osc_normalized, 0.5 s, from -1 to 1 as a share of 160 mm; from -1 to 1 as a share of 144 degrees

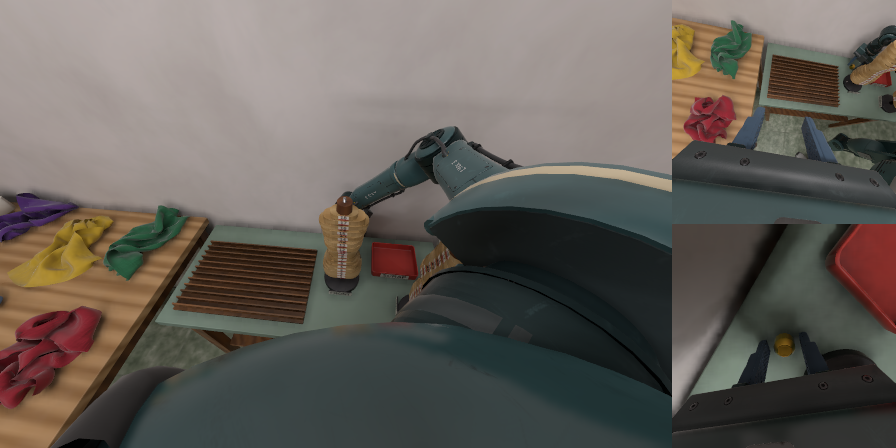R 441 -392 775, -1 1 -100, -100 -7 1, 42. L 450 249 1178, 40 -50 -77, -78 -63 0, 53. Base. Head -40 47. Camera 90 -51 1431, 52 -44 -74, -64 -76 0

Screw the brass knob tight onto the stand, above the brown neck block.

[0.000, 0.002, -0.003, 0.000, 0.000, 0.000, 0.58, 0.000, 0.000, 0.000, 0.000, 0.000, 0.000, 0.04, 0.000, 0.000, 0.000, 0.000, 0.000]
